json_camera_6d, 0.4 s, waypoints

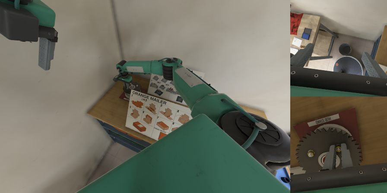R -164 -84 868, 1 65 76, -89 -35 31, 12. L -248 -52 171, -56 68 47, 25 -40 88, 110. Base. Head -30 49. Camera 714, 0 -66 -75
{"right": {"position": [-0.164, -0.084, 0.868], "rotation": [-0.463, 0.674, -0.575, -0.886, -0.346, 0.308], "gripper": 0.012}, "left": {"position": [-0.248, -0.052, 0.171], "rotation": [-0.792, -0.608, -0.054, 0.249, -0.403, 0.881], "gripper": 0.110}, "base": [0.000, 0.000, 0.000], "head": [-0.520, 0.851]}

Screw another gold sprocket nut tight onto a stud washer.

{"right": {"position": [-0.164, -0.084, 0.867], "rotation": [-0.991, 0.104, -0.084, -0.133, -0.751, 0.646], "gripper": 0.008}, "left": {"position": [-0.248, -0.052, 0.171], "rotation": [-0.792, -0.608, -0.054, 0.249, -0.403, 0.881], "gripper": 0.110}, "base": [0.000, 0.000, 0.000], "head": [-0.518, 0.851]}
